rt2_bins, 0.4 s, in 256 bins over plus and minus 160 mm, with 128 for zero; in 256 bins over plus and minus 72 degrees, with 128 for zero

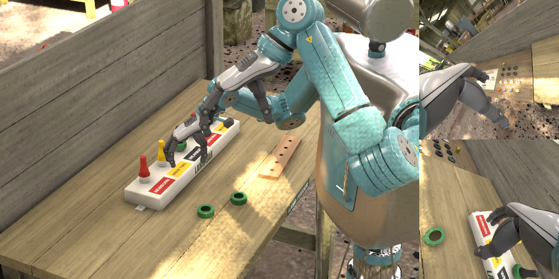R 437 -311 127, 0 -1 -100, 99 -11 0, 69, tips 15 5 124, 24 89 125, 6 89 125. L 458 250 530, 0 0 -100, -100 0 0, 96, tips 15 12 123, 21 -106 124, 4 -106 125. Base. Camera 764 1272 1087, -21 -85 -48, -97 25 -2

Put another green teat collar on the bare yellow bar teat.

0 106 138 117 129 128 158 71 128 128 128 128 128 128 128 128 128 128 128 128 128 128 128 0 128 128 128 128 128 128 128 128 128 128 128 128
